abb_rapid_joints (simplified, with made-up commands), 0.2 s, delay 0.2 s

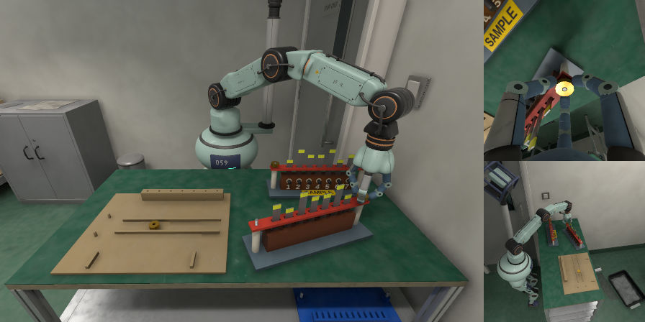R joints -37 56 47 -3 73 15, 537 413 119, 0 0 -100, 92 39 0, 30, tips 0 -23 145, 21 10 146, -20 13 146. Torso joints 313. Base. Camera 1039 66 493, -88 1 -47, 1 100 0
MoveAbsJ [-37.4,56.5,46.6,-2.8,73.1,15.1], v10, fine, tool0;
g_MoveTo 30.1;
Set_thumb [0.0,-22.6,145.5];
Set_index [20.7,10.5,146.2];
Set_middle [-19.7,12.7,145.6];
Set_torso [313.2];
Set_base [0.0,0.0,0.0];

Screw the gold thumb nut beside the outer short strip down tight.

MoveAbsJ [-37.4,56.2,47.2,-3.0,72.6,-33.5], v20, fine, tool0;
g_MoveTo 33.7;
Set_thumb [0.0,-24.8,146.0];
Set_index [21.8,12.0,146.2];
Set_middle [-21.5,12.6,146.7];
Set_base [0.1,0.1,0.0];
